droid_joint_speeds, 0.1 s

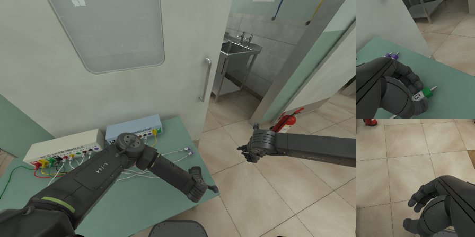R joints 103 70 -132 127 -125 69 4, 432 -309 173, 48 35 -80, -22 -84 -50, 19, tips 13 24 104, 20 55 106, 5 55 105, -8 34 55, -18 33 50. L joints 64 -2 -124 95 -162 75 -50, 359 -110 16, 0 -16 -99, -100 2 0, 19, tips 13 -23 104, 20 -55 105, 5 -55 105, -8 -34 55, -18 -33 50. Torso joints 803. Base. Camera 135 -2 695, 70 1 -71, 1 -100 0

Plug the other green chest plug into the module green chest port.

[0.01, 0.00, 0.00, 0.01, 0.01, 0.01, -0.01, 0.77, 0.000, 0.000, 0.000, 0.000, 0.000, 0.000, 0.000, 0.000, 0.000, 0.000, 0.000, 0.000, 0.000, 0.000, 0.000, 0.01, 0.02, 0.02, 0.02, 0.05, 0.01, -0.04, 0.76, 0.000, 0.000, 0.000, 0.000, 0.000, 0.000, 0.000, 0.000, 0.000, 0.000, 0.000, 0.000, 0.000, 0.000, 0.000, -0.004, 0.000, 0.000, 0.00]
